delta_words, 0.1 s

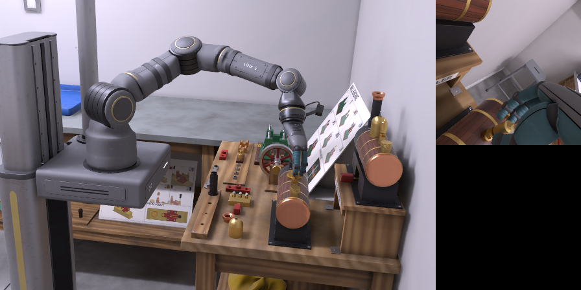R 212 465 1121, 1 100 2, 2 2 -100, 16, tips 11 24 104, 21 52 105, 4 53 105. Base. Camera 636, 1 34 94, 100 -4 0

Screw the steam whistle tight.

R left 1 down 1 tipnear 1 ccw 37 open 2t502500500i500502500m501502500 B500500500
